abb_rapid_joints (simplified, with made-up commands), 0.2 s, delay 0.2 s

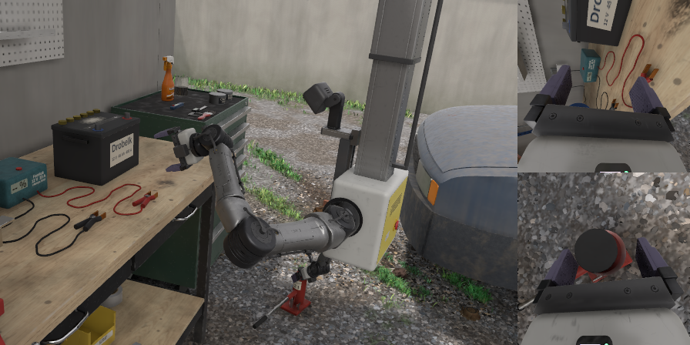R joints 28 37 -111 29 -41 -25 -2, 387 -581 174, 60 -37 -71, -52 -85 0, 94. L joints 121 76 -83 114 65 -70 -41, 517 432 1056, 93 8 -37, -36 -12 -93, 94. Torso joints 24. Base. Camera -334 1570 1514, 41 -85 -33, -88 -46 10
T_ROB_R: MoveAbsJ [27.7,36.6,-110.8,28.7,-41.3,-25.1,-2.0], v10, fine, tool0;
T_ROB_R: g_MoveTo 94.0;
T_ROB_L: MoveAbsJ [121.1,76.3,-83.3,113.7,65.5,-69.9,-40.7], v10, fine, tool0;
T_ROB_L: g_MoveTo 94.0;
Set_torso [23.9];
Set_base [0.0,0.0,0.0];

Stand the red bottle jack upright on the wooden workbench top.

T_ROB_R: MoveAbsJ [26.3,32.3,-111.4,19.2,-48.2,-21.6,7.0], v200, fine, tool0;
Set_base [0.0,0.2,0.0];
